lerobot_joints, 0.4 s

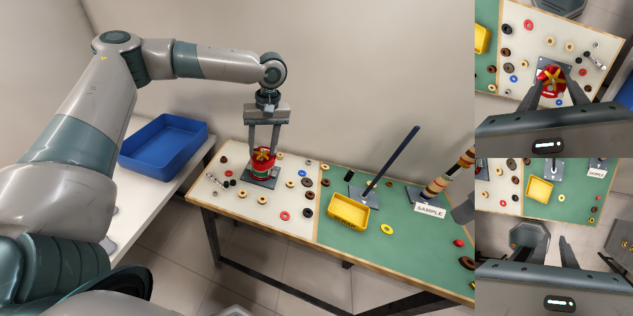R joints 120 52 -91 126 -61 98 71, 435 -246 1048, 0 0 -100, 8 -100 0, 29. L joints 108 36 -103 104 103 -84 -85, 589 170 920, 0 0 -100, -48 88 0, 59. Torso joints 588. Base. Camera 130 36 1319, 66 33 -67, 44 -90 0
{"right_j1.pos": 120.4, "right_j2.pos": 52.5, "right_j3.pos": -90.9, "right_j4.pos": 125.9, "right_j5.pos": -61.4, "right_j6.pos": 97.6, "right_j7.pos": 70.8, "right_grip.pos": 22, "left_j1.pos": 107.5, "left_j2.pos": 36.1, "left_j3.pos": -102.8, "left_j4.pos": 104.5, "left_j5.pos": 103.0, "left_j6.pos": -84.1, "left_j7.pos": -85.0, "left_grip.pos": 46, "t1.pos": 587.8, "forward.pos": 0.0, "left.pos": 0.0, "turn_left.pos": 0.0}

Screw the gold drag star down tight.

{"right_j1.pos": 120.3, "right_j2.pos": 52.5, "right_j3.pos": -90.9, "right_j4.pos": 125.9, "right_j5.pos": -61.5, "right_j6.pos": 97.5, "right_j7.pos": 70.9, "right_grip.pos": 22, "left_j1.pos": 104.4, "left_j2.pos": 35.8, "left_j3.pos": -98.4, "left_j4.pos": 104.6, "left_j5.pos": 100.9, "left_j6.pos": -87.0, "left_j7.pos": -144.2, "left_grip.pos": 39, "t1.pos": 588.2, "forward.pos": 0.0, "left.pos": 0.1, "turn_left.pos": 0.0}
